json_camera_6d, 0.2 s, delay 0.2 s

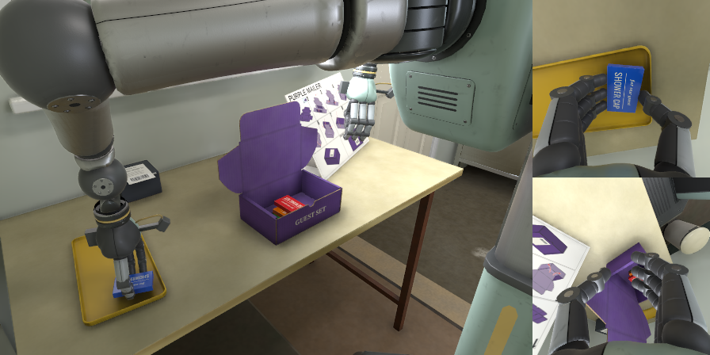R 235 -125 966, -12 93 36, 13 37 -92, 30, tips 0 -25 145, 23 23 147, 0 23 146, -23 23 147. L -276 207 715, 2 88 47, 26 45 -85, 43, tips 0 33 145, 23 -27 147, 0 -27 147, -23 -28 147. Base. Camera 544, -2 -89 -46
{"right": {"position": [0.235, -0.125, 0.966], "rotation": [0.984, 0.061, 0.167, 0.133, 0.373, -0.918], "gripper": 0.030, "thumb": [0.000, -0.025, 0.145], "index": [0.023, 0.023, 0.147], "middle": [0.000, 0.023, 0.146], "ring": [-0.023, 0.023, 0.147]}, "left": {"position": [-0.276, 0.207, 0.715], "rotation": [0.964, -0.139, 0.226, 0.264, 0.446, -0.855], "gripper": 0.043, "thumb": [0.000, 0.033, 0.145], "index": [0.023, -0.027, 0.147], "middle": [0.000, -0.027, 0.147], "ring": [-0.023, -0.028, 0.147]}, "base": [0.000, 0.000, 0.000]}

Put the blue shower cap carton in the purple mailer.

{"right": {"position": [0.236, -0.125, 0.966], "rotation": [0.984, 0.062, 0.168, 0.133, 0.373, -0.918], "gripper": 0.030, "thumb": [0.000, -0.024, 0.145], "index": [0.023, 0.023, 0.147], "middle": [0.000, 0.023, 0.146], "ring": [-0.023, 0.023, 0.146]}, "left": {"position": [-0.216, 0.152, 0.731], "rotation": [0.998, -0.045, 0.054, 0.068, 0.454, -0.888], "gripper": 0.029, "thumb": [0.000, 0.027, 0.144], "index": [0.023, -0.025, 0.146], "middle": [0.000, -0.025, 0.146], "ring": [-0.023, -0.025, 0.146]}, "base": [0.000, 0.000, 0.000]}
